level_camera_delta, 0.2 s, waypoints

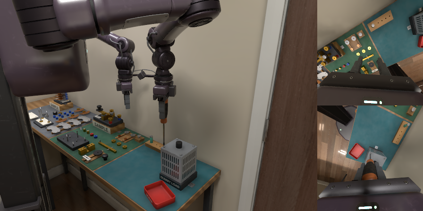R 14 344 813, 0 100 0, 28 0 96, 29. L -161 400 1068, 0 100 0, 24 0 -97, 44. Base. Camera 647, 0 36 93, 100 1 0

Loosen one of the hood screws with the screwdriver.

R500500500500553500471 L500500500499499500500 B500500500
